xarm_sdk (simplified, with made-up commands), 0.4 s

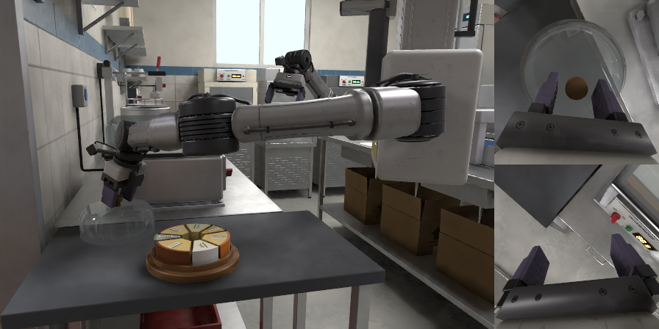R 375 -273 1206, 20 54 -82, 98 -17 12, 94. L 716 177 973, 37 -7 -93, -19 -98 0, 52. Base. Camera 150 990 1249, 26 -95 -20, -96 -27 1
right.set_servo_cartesian([375.0, -272.7, 1206.3, 171.6, -34.1, 84.8])
right.set_gripper_position(850)
left.set_servo_cartesian([715.6, 177.4, 973.5, -179.8, -22.0, -10.8])
left.set_gripper_position(474)
base.move(0.0, 0.0, 0.0)

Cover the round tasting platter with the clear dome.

left.set_servo_cartesian([715.5, 177.5, 973.7, -179.8, -21.9, -10.8])
left.set_gripper_position(202)
base.move(-0.2, -0.1, 0.0)
